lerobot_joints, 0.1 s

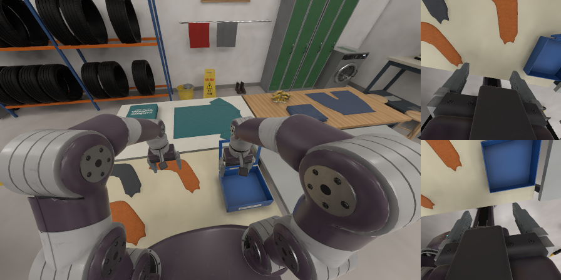R joints -6 -9 9 125 0 55 6, 310 -163 1162, 0 0 -100, 0 -100 0, 94. L joints -13 9 11 108 0 52 13, 400 110 1126, 0 0 -100, 0 -100 0, 94. Torso joints 774. Base. Camera 23 -14 1652, 69 -12 -71, -18 -98 0
{"right_j1.pos": -5.7, "right_j2.pos": -9.3, "right_j3.pos": 9.0, "right_j4.pos": 125.3, "right_j5.pos": 0.0, "right_j6.pos": 55.1, "right_j7.pos": 5.7, "right_grip.pos": 100, "left_j1.pos": -13.2, "left_j2.pos": 9.3, "left_j3.pos": 11.0, "left_j4.pos": 107.9, "left_j5.pos": 0.0, "left_j6.pos": 51.7, "left_j7.pos": 13.2, "left_grip.pos": 100, "t1.pos": 773.8, "forward.pos": 0.0, "left.pos": 0.0, "turn_left.pos": 0.0}

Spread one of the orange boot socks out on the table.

{"right_j1.pos": -5.5, "right_j2.pos": -9.6, "right_j3.pos": 9.0, "right_j4.pos": 125.5, "right_j5.pos": 0.0, "right_j6.pos": 55.1, "right_j7.pos": 5.5, "right_grip.pos": 100, "left_j1.pos": -13.4, "left_j2.pos": 9.2, "left_j3.pos": 11.0, "left_j4.pos": 108.1, "left_j5.pos": -0.1, "left_j6.pos": 51.7, "left_j7.pos": 13.4, "left_grip.pos": 100, "t1.pos": 773.8, "forward.pos": 37.2, "left.pos": 38.1, "turn_left.pos": 0.1}
